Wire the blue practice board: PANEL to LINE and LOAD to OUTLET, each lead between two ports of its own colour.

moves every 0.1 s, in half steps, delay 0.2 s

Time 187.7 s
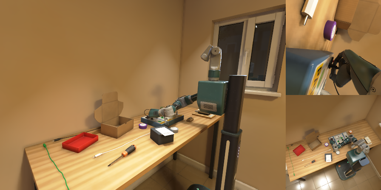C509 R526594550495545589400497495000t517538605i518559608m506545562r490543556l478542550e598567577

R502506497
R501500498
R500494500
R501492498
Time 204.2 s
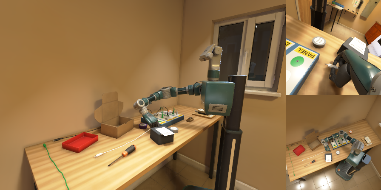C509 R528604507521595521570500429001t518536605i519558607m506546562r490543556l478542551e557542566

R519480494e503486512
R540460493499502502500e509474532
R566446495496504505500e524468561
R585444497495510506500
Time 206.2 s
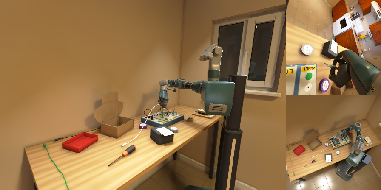C509 R541566524466594496511500401001t518536606i520558607m506546562r490543556l478542550e602524613

R450492537501528528500t501509496i500492496l501500501
R458498533504528528500
R470506527505528526500t501510495i501490495
R480512523507528528500t501507496i501493496
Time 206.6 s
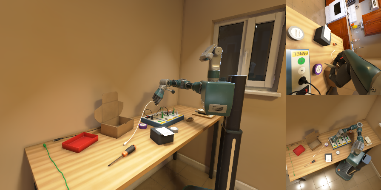C509 R529563533449586504492499400001t518536606i518558607m506546562r490543556l478542551e608525615

R494520518507526528500t501508496i501492496
R505526514507526528500t501507496i501493496
R514540511510528527500
R521550508511526526500
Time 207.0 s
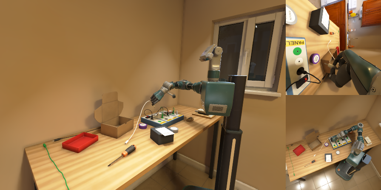C509 R525566539436575518473500404001t519536606i518558607m506546562r490543556l478542551e612527616

R528564506508518519500t501508496i501492496
R530572503504510511500i501493496e526538502
R523568500e520530500
R512554497
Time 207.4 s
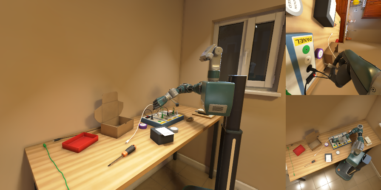C509 R529577541430564532459500409001t519536606i518558607m506546562r490543556l478542551e616536617

R504532498
R502512497
hold
hold
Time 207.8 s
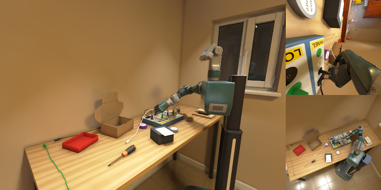C509 R531586541429563533458500409001t519536606i518558607m506546562r490543556l478542551e618542616

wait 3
R498496499
hold
R500498497
hold
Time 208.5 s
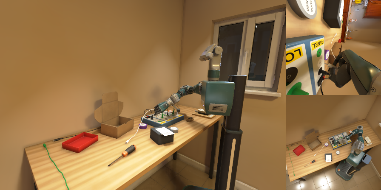C509 R531586541429563533458500409001t519536606i518558607m506546562r490543556l478542551e618542616

hold
hold
R500504497504500511500
R500510497509500524500
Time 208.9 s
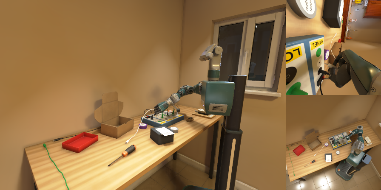C509 R531586541429563533458500409001t519536606i518558607m506546562r490543556l478542551e618542616

R501514496512500531500i502492495
R504514495511500528500t501507497i502493496
R501514496507500520500
R501516496505500514500i501493496
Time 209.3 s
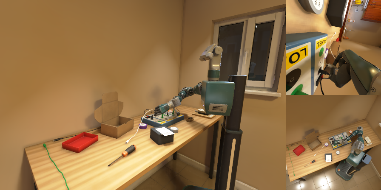C509 R530587541421549536458498409001t519536606i519558607m506546562r490543556l478542551e620546615

R501514498
R501512498
R501512498
R501512498
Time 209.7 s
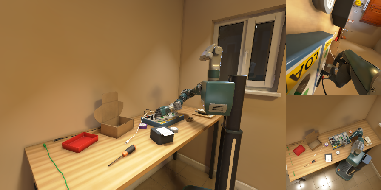C509 R530590541417542537458497409001t519536606i519558607m506546562r490543556l478542551e622552614

R501510498t501508496i501492495
R501510498t502510495i501490494
Rt503512494i502489493
Rt503514493i503487492
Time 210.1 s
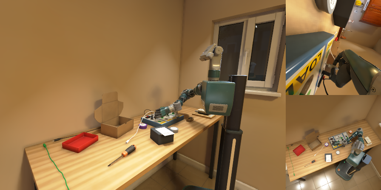C509 R530591541417541537458497409001t517536605i518558607m506546562r490543556l478542551e622552614

Rt504515492i503486491
R501502498t504517491i504484490
R501494498
R502484497
R502476497t503517490
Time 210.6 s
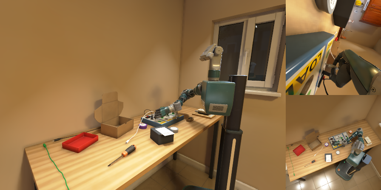C509 R530591541417542537458497409000t517536605i518558607m506546562r490543556l478542551e622552614

R502478497t502513493i503487492
Rt501508496i502491495m500500499r500500499l500500499
Rt501507497i502492496
Rm500499500
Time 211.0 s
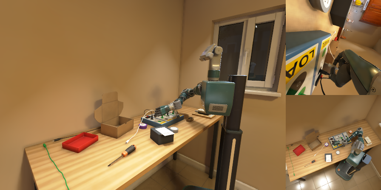C509 R530588541417542537458497409000t519537606i518558607m506546562r490543556l478542551e622551615

Rm500500501
hold
hold
R506500499
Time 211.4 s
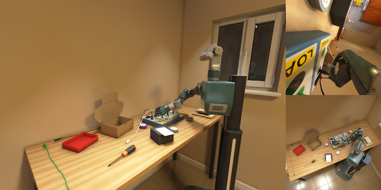C509 R530588541417542537458497409000t519536606i519558608m506545562r490543555l478542550e622551615

R507502500
R507504500
R504506498
R502506497
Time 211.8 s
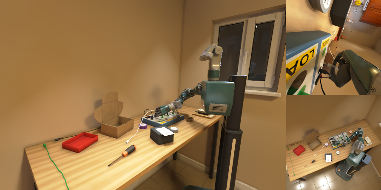C509 R531588541417542537458497409001t519536606i519558608m506545563r490543555l478542550e622550615

R501508496
R500510497
R500510497
R501512498
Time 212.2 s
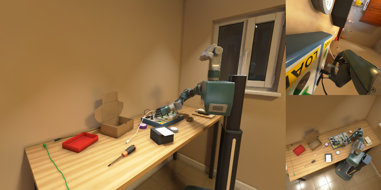C509 R531590541417542537458497409001t519536606i519558608m506545563r490543555l478542550e623551615

R501512498
R501508498
Ri501491495r500500501l500500501
Rt502510495i501489494
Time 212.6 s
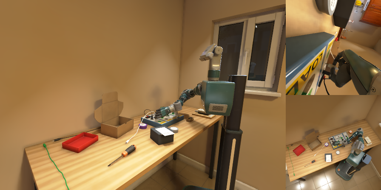C509 R531592541417542537458497409001t518536606i519558608m506545563r490543555l478542550e623552614

Rt502512493i501488492
Rt503514492i503486491
R502502497t503515491i504485490
R502504497498500499500t504523485i505479484
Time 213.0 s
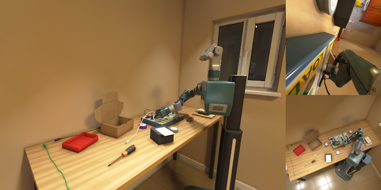C509 R531592541417542537458497409000t518536606i518558607m506545563r490543556l478542551e623553614

R504510498498500496500t504524484i506478483
R506514499498500496500t504525483i506477482
R507518498498500496500
R507518498498500496500
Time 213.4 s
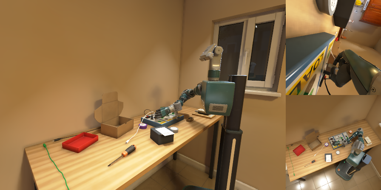C509 R531593541418543537458497409000t519537606i518558607m506545563r490543556l478542551e623552614

R508522499
R508522499
hold
hold
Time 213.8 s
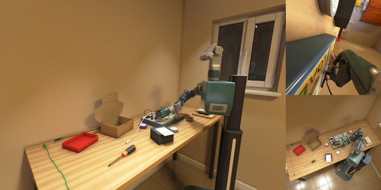C509 R532594541418544536458496409000t517538605i518559608m506545563r490543556l478542551e623553614

Rt505524483i506476482
hold
R506512499
R504514501
R504516501
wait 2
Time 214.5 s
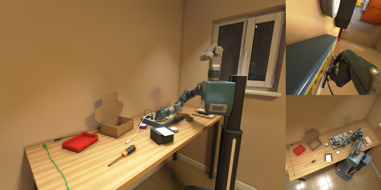C509 R532595541418544536458496409000t516538606i518559608m506545563r490543556l478542551e624553614

R503506500
R501498498
R500494500
R500490500e496486505
R501492498
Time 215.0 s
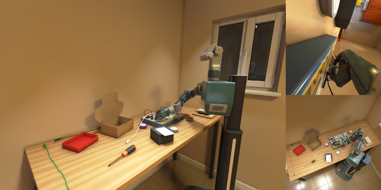C509 R532595541418545536458496409000t517538606i518559608m506545563r490543556l478542551e623553614

R501496498
hold
hold
R502498497
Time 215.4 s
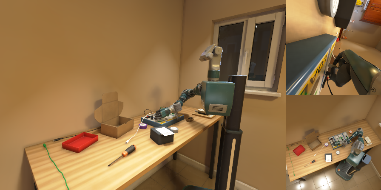C509 R531594541418545536458497409000t518538606i518559608m506545563r490543556l478542551e622552614

hold
Rt503524481
hold
Rt502521485i505479485
Rt501510495i502490495
Rt500499500i500499500
Ri500501500
Rt500498500i500502500
Rt500498499i500502499
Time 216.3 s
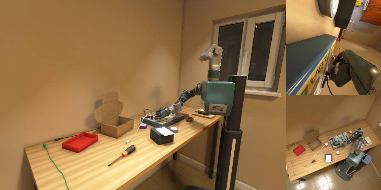C509 R532594541418545536458497409001t518536607i518559609m506545563r490543556l478542551e622552614

Rt500497500i500503500
Rt500497500i499503500
Ri500501500m500500501r500499501l500500501
R501500498m500499505r500498503l501498503
R502498497t500498500i500500499m500498507r500497505l501497504
R512480491t499495501i499503500m500498508r500498506l501499503
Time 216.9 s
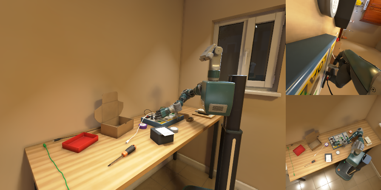C509 R532594541418545536458497409007t518533606i518564608m506545563r490543556l478542551e622552614

R525456484t499495500m500500506r500500504l500500502
R522444477497500490500i500503500m500500504r500500504l500500502
R514454475493500482500r500500502
R502472481494498485500r500500502l500500502
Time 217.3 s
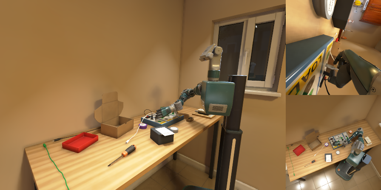C509 R534591540418545536458497409011t517528607i517566608m506543572r490540563l478540555e623551615

Rm500500501r500500502
Rl500500502
hold
Rl501499502
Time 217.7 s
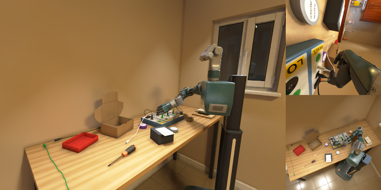C509 R535585537422553534459497409013t517527606i518567608m506543574r490540565l478540557e620547615

R494494491
R478478479
R455462466
R432454457
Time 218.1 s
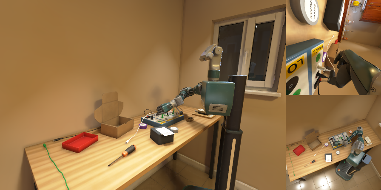C509 R535584537422553534459497409013t517527606i518567608m506543574r490540566l479539560e619547615

R414456451500502497500e395486466
R406460449498500493500e394478458
R400468450494500488500e401468455
R399476451490500480500e409466451
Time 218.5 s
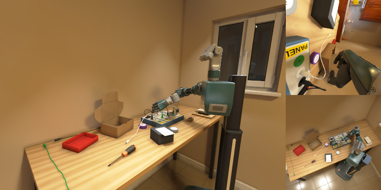C509 R523576529423554534458498409013t517527606i518567608m506543574r490540566l479539560e602546610

R399480454486500472500
R402486454484500468500
R408488459482502467500
R417494460482508467500
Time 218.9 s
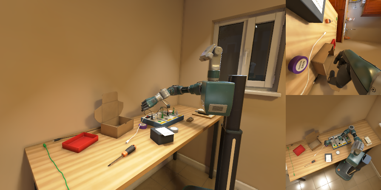C509 R502572519431565531458498409013t517527606i518567608m506543574r490540566l479539560e583540600

R428496463482516467500
R441502465483520470500
R453502470482524474500
R463506472482526477500
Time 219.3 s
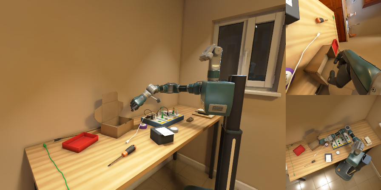C509 R485571511450583526452498412013t517527606i518567608m506543574r490540566l479539560e569534587

R468506473482526477500
R475508474482526477500
R479510474481526478500
R485512476480528480500
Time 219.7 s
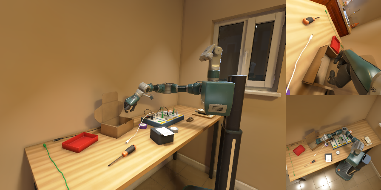C509 R477572506470593521438498422013t517527606i518567608m506543574r490540566l479539560e561534576

R490512477479528482500
R495510476479526482500e491508476
R500512477478526483500e493506482
R504514478478526483500e497512488
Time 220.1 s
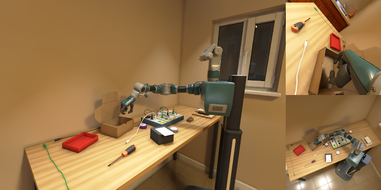C509 R474575501488599512424499435013t517527606i518567608m506543574r490540566l479539560e557535569

R507516478476526485500
R508514479475526486500
R510514480474528488500
R513516480473528490500
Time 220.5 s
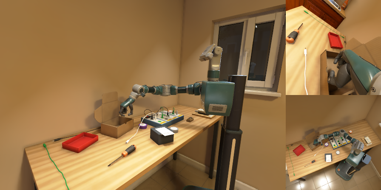C509 R475578496501600497413500450013t517527606i518567608m506543574r490540566l479539560e557538566

R514516478473526490500
R514516478472526491500
R515516476472526491500
R515516476472528494500
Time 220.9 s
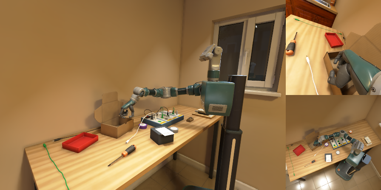C509 R477580491507597478405499468013t517527606i518567608m506543574r490540566l479539560e558543567

R515516476474528495500
R515516476474528498500
R515520474477530498500e515534504
R514522471481534498500
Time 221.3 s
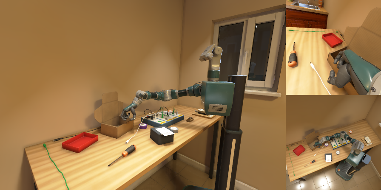C509 R480583486506590458401500487013t517527606i518567608m506543574r490540566l479539560e561550569

R514522468487538500500
R512522467494540501500
R509526464499538502500
R510538460500532500500
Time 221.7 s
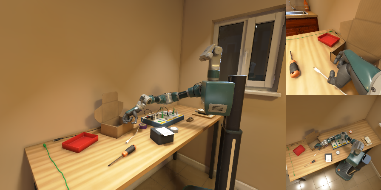C509 R482588481495584446400501510013t517527606i518567608m506543574r490540566l479539560e563558569

R509550462500522500500e498530456
R506552472500512500500e501524468
R504546485
R502526494
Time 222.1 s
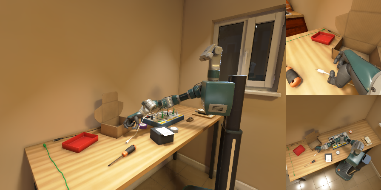C509 R484595473483583447405500531013t517527606i518567608m506543574r490540566l479539560e563565560

R501508498
hold
hold
R496508479
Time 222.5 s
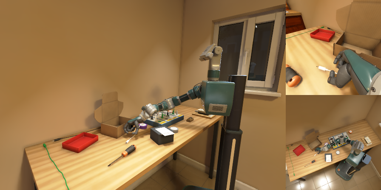C509 R484601472482583448406500533013t517527606i518567608m506543574r490540566l479539560e564567558

R490518460
R487530448501498498500
R488532453
R492534467e494504465
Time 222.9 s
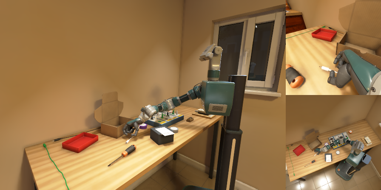C509 R482603467482583448406500533013t517527606i518567608m506543574r490540566l479539560e563568554

R497530480t500503500i500497500e493498480
R499522492t500503499i500497499r500500499e496496492
R500516497t501508497i501492496m500500498r500500497l500501498
R501508498t501500500i500499500m499500500r499500500l500501500
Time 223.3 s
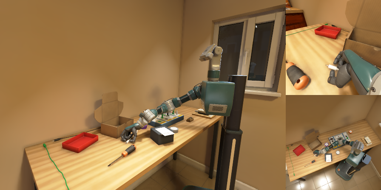C509 R480610461483584448405501532011t517528606i518566608m506543574r490540566l479539560e562569547

Rt501505498i501494498m500500499r500500499l500500499
Rt501510496i502490496m500500497r500500497l500500497
Rt499498501i499502501m500500501r500500501l500500501
Rt499495503i499506503m500500503
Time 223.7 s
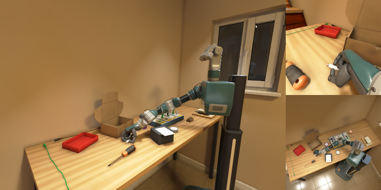C509 R480610461483584448405500532003t518533604i518560606m506543573r490540565l479539559e561568547

Rt499496502i499503502
Rt500507498i501493498m500501500r500501499l500500499
Rt502514494i503485493m500500497r500500497l501500497
Rt502518491i503483490m500500497
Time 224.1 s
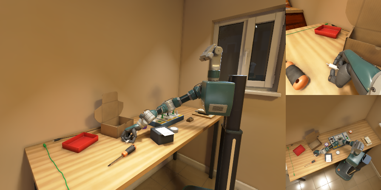C509 R480610461483584448405500532006t518532606i518562607m506543573r490540566l479539560e561568546

Rt502515492i503486492m500500497r500500497l501501497
R504500498t502516492i501486492m500500497r500500497
R504492498t502515492m500500497l500500498
R504476498m500500497r500500497l500500498
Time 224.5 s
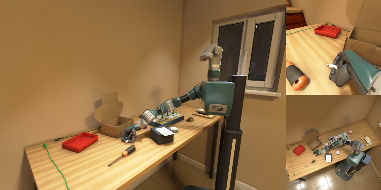C509 R480610461483584449405500532000t518536605i519558606m506543570r490540563l479540556e561568546

R501458498t502512493i502487493m500500497l500500498
R501460498t501507495i500491495m500500497r500501497l500501498
Rt501505497i501494497m500500497r500501497l500501498
R503496500m500501498l500501498
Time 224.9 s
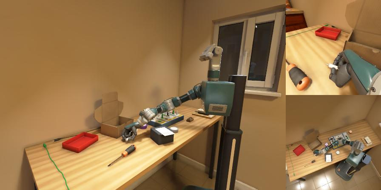C509 R480605461483584448405501532000t517536605i518558607m506543566r490540559l479540553e561567547

Rr500501498
Rm500501499l500501499
hold
Rr500502499
R503500500
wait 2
R520482507
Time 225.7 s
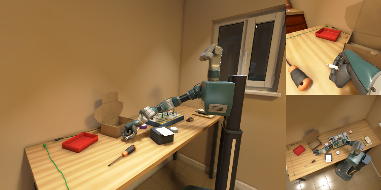C509 R480604461483584448405501532001t517535605i518558607m506545563r490543555l478542551e560566548

R542464514502498501500e503490540
R568452526503490500500e507484563
R584452531506480499500t502508496i502492496e512480574
R592452534510470497500t502510495i502491495
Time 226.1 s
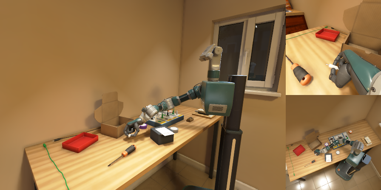C509 R486600463483584448405500531001t517535605i518558607m506545563r490543555l478542551e561566551

R590456533512464497500t502512494i502489494
R586460532512462497500t502513493i502487492
R580464530514462498500t502515492i502486491
R577464528516462499500i503485491e514456558
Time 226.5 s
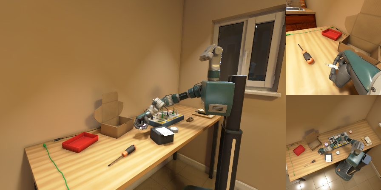C509 R504591470494587452401500512000t518536605i519558607m506545563r490543555l478542551e564561566

R574464528517462500500t503517491i503484491e512452551
R570464527516462502500e512452547
R567464528518464503500
R561462526518464503500
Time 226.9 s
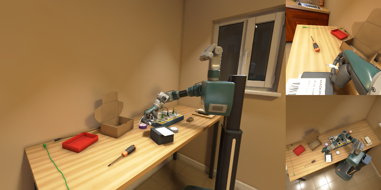C509 R521584478506593463401500483000t518536605i519557607m506545563r490543555l478542551e567551580

R558462526518464503500
R552464527518464506500
R550464527517464508500
R545464526517464508500t502515492i503486491
